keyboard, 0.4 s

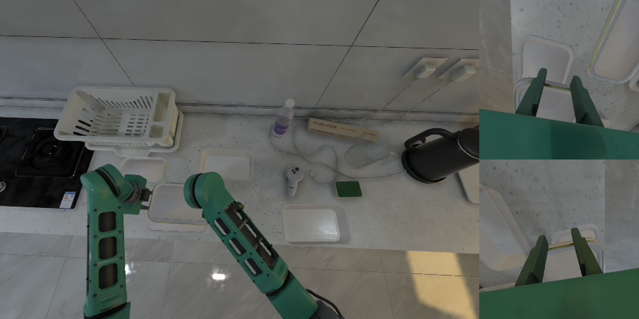R -75 692 96, 2 100 0, -6 0 -100, 41. L -325 687 111, -3 100 1, 6 -1 100, 42. Base. Camera 1637, 0 93 36, 100 0 0

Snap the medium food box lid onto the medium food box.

R> d58 w68 q1 L> d58 w67 x1
